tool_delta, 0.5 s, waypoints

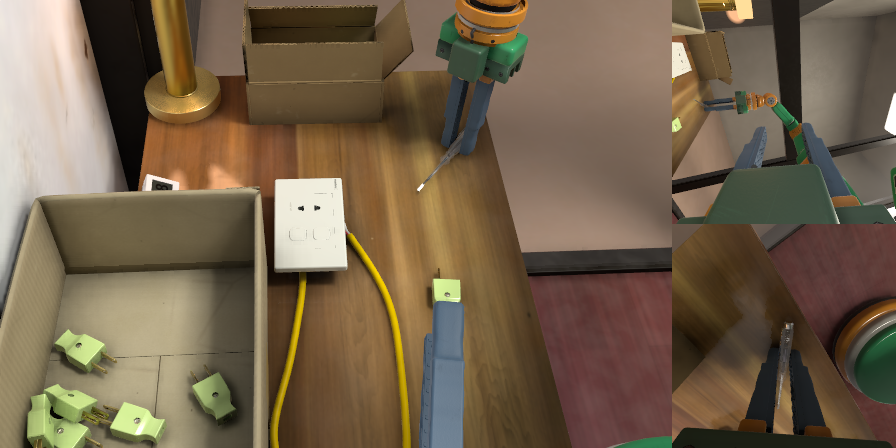R 145 629 677, -8 99 -11, 83 0 -56, 12. L 70 424 278, 9 -20 98, 0 -98 -20, 40. Camera 642, 1 75 66, 100 -1 0

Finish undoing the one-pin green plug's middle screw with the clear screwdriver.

R495498467500500500488 L500500500
